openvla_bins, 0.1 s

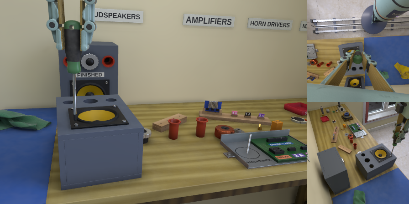R -156 -126 513, -6 95 31, -99 -3 -10, 31. Camera 369, 5 -95 -31

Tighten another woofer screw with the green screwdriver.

128 128 128 129 113 123 38
